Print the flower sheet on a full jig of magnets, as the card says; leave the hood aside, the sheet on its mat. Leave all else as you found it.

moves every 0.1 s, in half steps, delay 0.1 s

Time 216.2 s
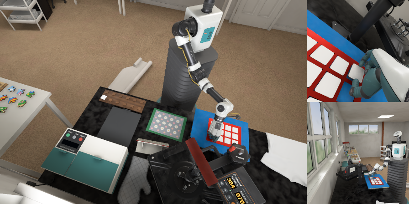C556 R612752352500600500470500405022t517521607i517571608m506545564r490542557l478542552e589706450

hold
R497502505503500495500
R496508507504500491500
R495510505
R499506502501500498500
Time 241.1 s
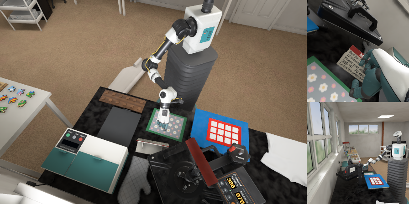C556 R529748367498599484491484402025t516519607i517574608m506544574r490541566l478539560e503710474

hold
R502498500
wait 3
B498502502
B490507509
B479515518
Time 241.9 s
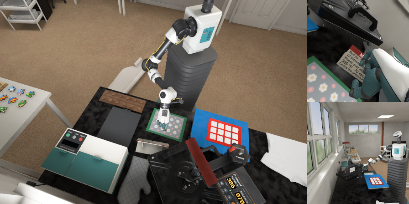C556 R530749367498599484491484402025t516519607i517574608m506544574r490541566l478539560e504710475

R504492509498502500500 B469522526
B461527532
B456530536
B455531538
B457530537
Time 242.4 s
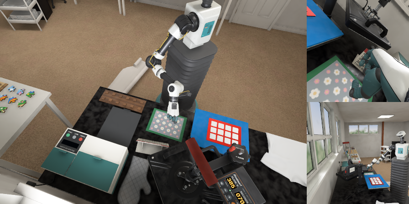C556 R551748386499599483502483401025t516519607i517574608m506544574r490541566l478539560e513710490

B460527534
B467523528
B476517520
B487509512
hold
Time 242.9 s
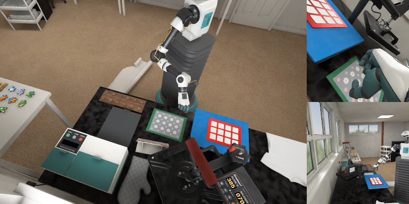C556 R568748404501599483512483402025t516519607i517574608m506544574r490541566l478539560e519710501

R504502492
hold
hold
hold
hold
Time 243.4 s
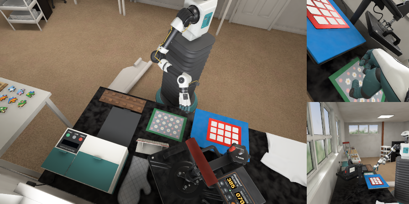C556 R569749402501599484513484402025t516519607i517574608m506544574r490541566l478539560e519710501

hold
hold
hold
R502498500t500499501i500501502m500500501
Rt501496507i500507509m499501509
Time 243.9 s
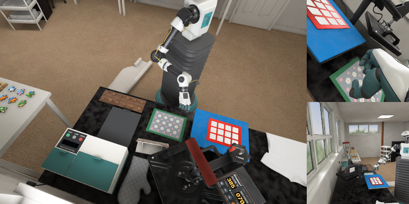C556 R569748403501599483512483402025t516519607i517574608m506544574r490541566l478539560e519710501

Rt502487515i501518516m498507530
Rt501477515i506526513m499534546
Rt498474509i505520507m500554539
Rt499482502i505508502m501551520
Rt498492499i503503500m502531503
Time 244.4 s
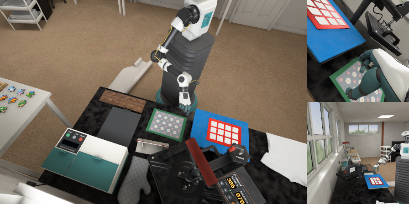C556 R569748403501599483512483402086t517493624i521603625m505585625r490541566l478539560e519710501

Rt499497499i502502499m501514499
hold
Rm500502500
Ri500501500
hold
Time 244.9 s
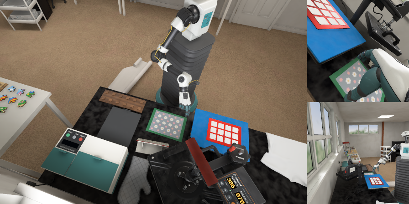C556 R569748403501599483512483402096t515488623i524606624m506606625r490541566l478539560e519710501

hold
hold
R488494498500506500500t500516501i500488501m500488500
R470492495498514502500t500518501m500487500
R448490491498522502500t499515501i500487500m500488500
R436488489498528502500t499514500i500489500m500488500
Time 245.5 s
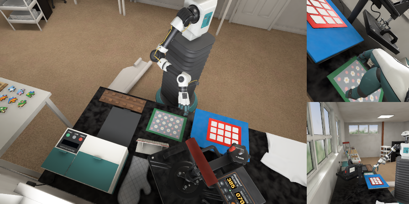C556 R565747402500598483506483402077t516503624i523594625m506595625r490541566l478539560e515707500

R428488487496532502500t500507500i500488500m500488500
R428492485496532502500t500506500i500488500m500488500
R432494485494532502500t500504500i500495500m500495500
R440496485492530500500i500496500m500495500
R458500491492526500500t500503500
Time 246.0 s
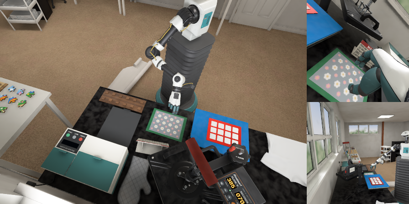C556 R546746398494598480479479404051t515514624i523579625m506580625r490541566l478539560e507699498

R480500494494518498500t501506500i500495500m500496500r500500499l500500499
R494498498t500502500i500499500m500499500r499500500l501500500
Rt500509499i500495499m500495499r500500499l501501499
Rt500498500i500502500m500501500r500500501l501500500
Ri500502500
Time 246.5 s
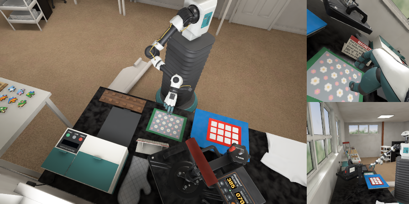C556 R541746397492597477469476408039t515521624i523574625m506575625r490540565l479539559e507699498

Rl500500501
R502504498496500500500t500498500
R502514496490500502500
R502530494484500506500
R500542490476500508500
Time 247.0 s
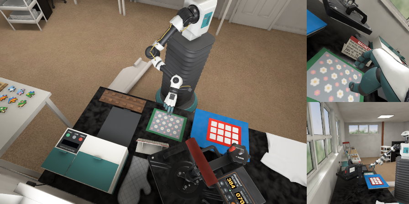C556 R541748396491596473469472409046t515516624i523577625m506577625r490540566l479539560e511704501

R500552488470500511500
R500554488468500511500
R500558488468498511500
R500556488468498511500
R502552492476498508500
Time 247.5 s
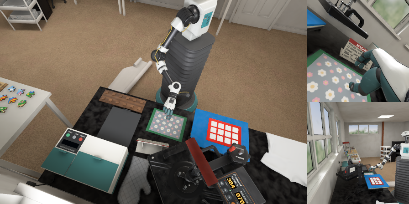C556 R540762392483585449473447420046t515516624i523577625m506577625r490540566l479539560e524715506

R504542496486498504500
R504530498
R502522500
R502512500
R500508500
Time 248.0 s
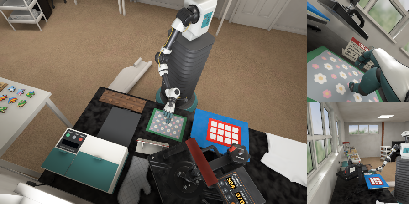C556 R540772391481579442475439425046t515516624i523577625m506577625r490540566l479539560e529717505

hold
hold
hold
R502500508498500502500t500497501
R506500520
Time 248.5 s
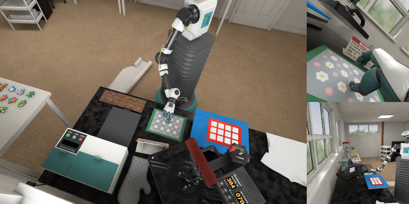C556 R540772391481579442476439425043t515519624i523577625m506577625r490540566l479539560e529717505

R513500536496500502500t500495501
R515498548496500502500
R517498554494500502500t499492501
R517498554t499491501
R517498552496500500500t499491500
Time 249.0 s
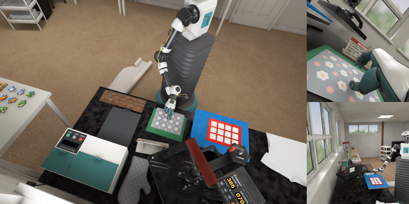C556 R543772400480577439476436427042t515520624i523577625m506577625r490540566l479539560e527718512

R515500552496500502500t499491500
R515504552496500502500t499490500
R517506552496500502500
R517504552496500502500t499489501
R515502552496500502500t500489501
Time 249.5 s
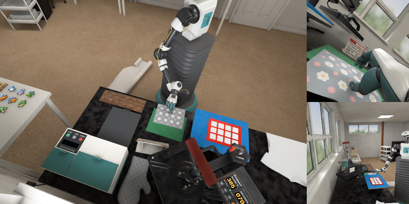C556 R548773414479574436477432430044t515518624i523577625m506577625r490540566l479539560e526719523

R513502542
R509502532498500500500t500489500
R506498520
R504492514
R506488520498500502500t499489500
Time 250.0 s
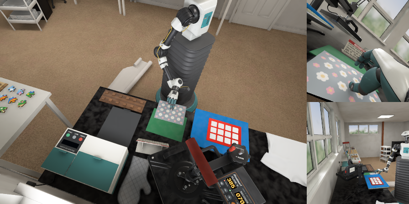C556 R550772421480572434477431431046t515516624i523577625m506577625r490540566l479539560e526719529

R511486534496500504500
R517488552492502504500t500495500
R523492566490502504500t500502500
R525498570486500504500t501508500
R521508564486500504500t501508500
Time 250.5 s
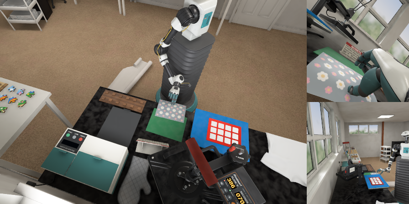C556 R554770434477567429479425437052t515510624i523577625m506577625r490540566l479539560e528719540

R515524542488500502500t500506500
R508538516490498502500t500503500
R502542498492498502500
R498538488494500502500
R496522480496500502500
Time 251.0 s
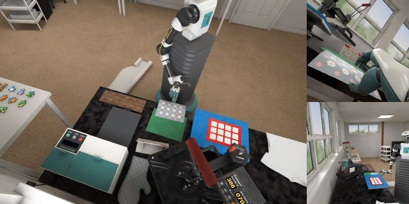C556 R555778439476560424481420443046t515516624i523577625m506577625r490540566l479539560e532721540

R496508476
R496500478
R496500484
R498498490
hold
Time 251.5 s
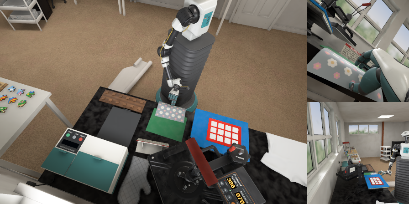C556 R554780434475559423482419444046t515516624i523577625m506577625r490540566l479539560e534722535

hold
hold
R504498506t500499500i500501500m500501500
R504498512498498500500t500497500i500503500m500503500
R504498520498496502500i500503500
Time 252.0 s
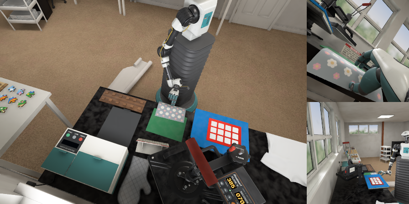C556 R554780435476558423482419444048t515515624i523578625m506579625r490540566l479539560e534722535

R502498524496494502500t500495500i500505500m500505500
R505502526496494502500
R504506524496494500500t500495500i500505500m500505500
R504514518496496500500t500495500i500504500m500504500
R502520510494498502500t500495500i500505500m500505500
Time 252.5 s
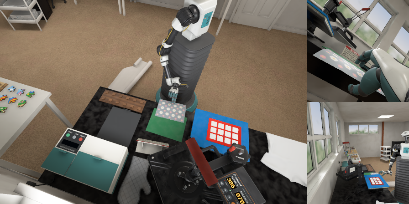C556 R554781440479556420485417446060t515510624i523584625m506585625r490540566l479539560e533722538

R502520502
R504512500
R502506500498500500500
R502500500
hold
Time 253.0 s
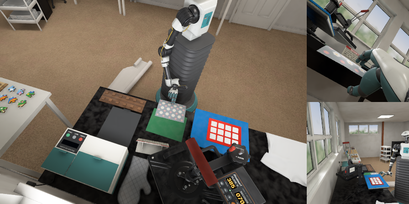C556 R555785441479553418486415449068t515506624i524588625m506589625r490540566l479539560e536723536

hold
hold
R500498496t500501500i500498500m500498500
R500496490502500500500t500506500i500497500m500497500r500500499l500500499
R498492484t500505500i500495500m500495500r500499500
R498490482502500500500t500508500i500496500r500500499
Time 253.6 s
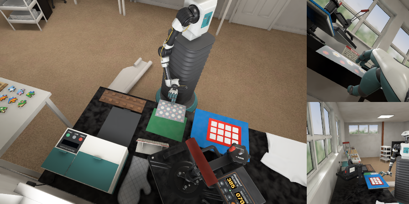C556 R554785440479554418486416448062t515509624i523586625m506586625r490540566l479539560e536723535

R498486488504500500500t501518498i500490500m500491499r500500497l500500498
R500484494t500504500i500495500m500495500r499500500l500500501
R500486502t499500500i500496500m500495500r500500501l500500501
R502490504502500500500t500495501
Rt500498500
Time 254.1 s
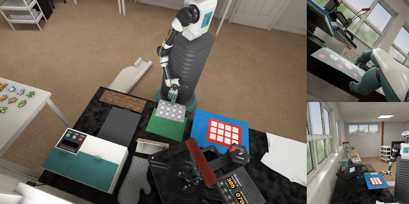C556 R553782438479556420486417446046t515517624i523578625m506578625r490540566l478539560e533722536

R502496500
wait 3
R502496498t500502500i500499500
R502494494t500505500i500498500m500499500r500500498l501500498
Rt500510500i500490500m500490500r500500501l501500500
Rt500511500i500488500m500489500r500500501
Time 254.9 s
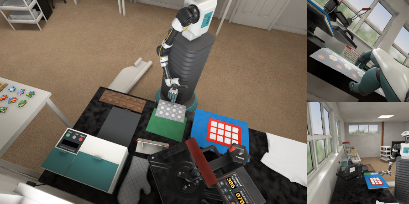C556 R553781438479556420486417446044t515518624i523577625m506577625r490540565l479539559e532722536

Rt500511500i500488500m500489500l500500501
Rt500501500i500499500m500499500
Rt500503499i500498499m500499499r500500498l500500498
Rt500499500i500499500m501500500r500500499l500500499
Rt500503500i500496500m500497500r500500498l500500499
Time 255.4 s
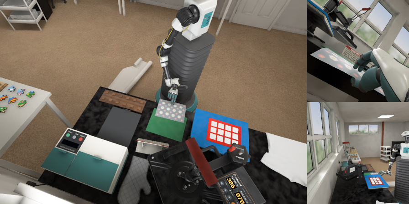C556 R553781437479556420486417446021t515529624i524564625m506566624r490540565l479539558e532722536

Rt500503500r500501498l500500498
Rt500503500m500497500r500500501l500500501
Ri500499500m500499500
Rt500503500i500498500m500499500r500500499l501500500
Rt500501500i500499500r500500501l500500501
Rt500503499i500498499m500498499r500500499l500500499
Rt500504500i500495500m500496500r500500502l500500501
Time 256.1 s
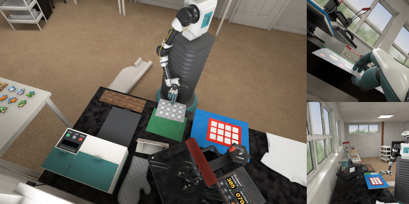C556 R553781438479556420486417446013t515534624i524560625m506563625r490540565l479539559e532722536

Ri500496501
Ri500497501m500497501
Rt500503501i500494500m500496501
Rt500503500i500493499m500496500
Rt500504500i500493499m500495500
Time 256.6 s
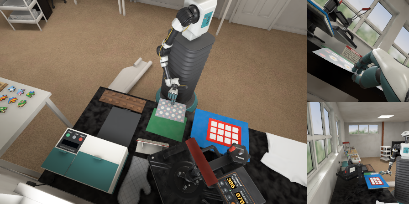C556 R553781438479556420486417446001t515539625i524553626m506556625r490540566l479539559e532722536

Rt500505500i500494499m500495500
Rt499506500m500495500
Rt500507499m500494499
Rt500504499
Rt500509497i498495499r500500499l500500499
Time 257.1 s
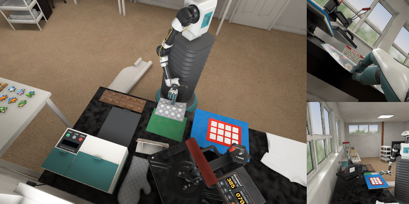C556 R553781438479556420486417446000t515539626i525549625m507552627r490540566l479539559e532722536

Rr500500497l500500498
Rl501500497
Rr500500497
Rm499496498r500500497l500501498
hold
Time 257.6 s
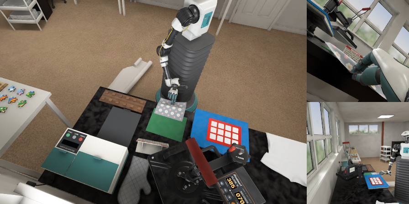C556 R553781438479556420486417446000t515539626i524549625m507552626r491540562l479539556e532722536

Rr499501498l500501499
hold
R502496500
R502490500502500500500
R500480498504500500500
R500468498508500498500
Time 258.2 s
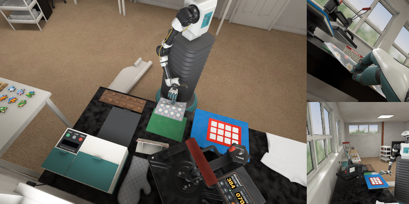C556 R553779437479557421485418445000t515539626i524549625m506552626r490541561l479540555e531721537

R502458498510500498500
R502452496512500498500
R502450492512500498500
R502442486512500498500
R502430480512500496500
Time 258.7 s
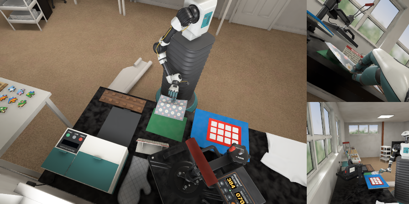C556 R553770436481565426484424437000t515539626i524549625m506552626r490541561l479540555e525718541

R499420472514500496500
R499416466514500498500
R501414464514500498500
R503414462514502498500
R505416458514502498500
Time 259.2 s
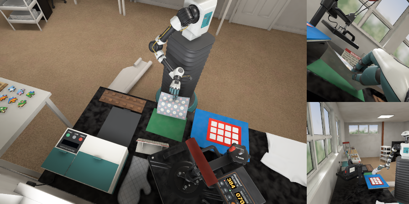C556 R553749429484574435481433428000t515539626i524549625m506552626r490541561l479540555e515712537

R507418452514500498500
R509424448514500498500
R511426446512500498500
R513426446512502498500
R513426444512502498500
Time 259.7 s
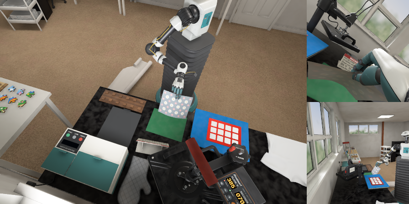C556 R554730416486582445480443420000t514540625i524549625m506551626r490541561l479540555e508707520

R513426444512500498500
R513426446512500498500
R511438454510500498500
R509452464506500498500
R506470480504500500500
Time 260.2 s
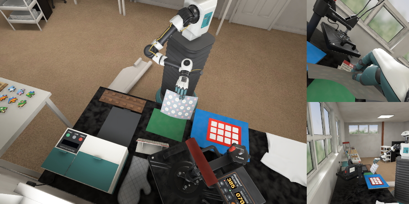C556 R557712402488588454478452415000t514540625i524549625m506552626r490541561l479540555e505695495

hold
hold
hold
hold
hold
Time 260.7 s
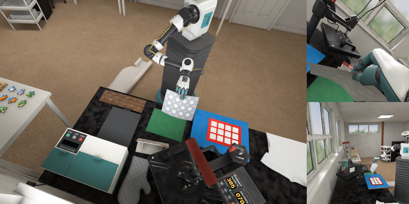C556 R557711402488588455478453414000t514540625i524549625m506552626r490541561l479540555e505694494

R506500500
hold
hold
hold
hold
